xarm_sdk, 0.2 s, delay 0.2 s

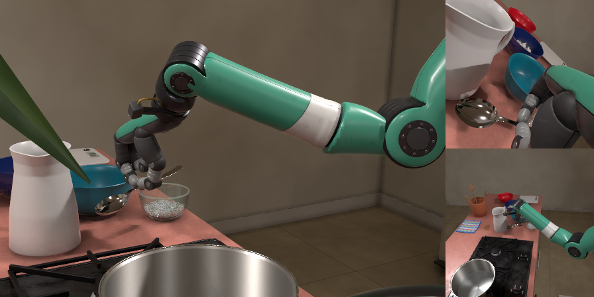R 607 -419 88, -7 -6 -100, 22 -97 4, 0, tips 24 47 133, 28 66 135, 9 54 87. Camera 1001 580 425, -48 -85 -24, -87 49 2
arm.set_servo_cartesian([607.0, -418.8, 87.8, 177.8, 4.7, 12.7])
arm.set_gripper_position(0)
arm.move_thumb(23.8, 46.6, 132.7)
arm.move_index(27.8, 65.6, 134.7)
arm.move_middle(8.7, 54.0, 86.9)

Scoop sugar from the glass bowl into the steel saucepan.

arm.set_servo_cartesian([545.4, -475.4, 118.9, 177.3, 18.8, 20.7])
arm.move_thumb(24.2, 47.8, 132.2)
arm.move_index(27.8, 62.6, 133.7)
arm.move_middle(8.7, 54.0, 87.8)
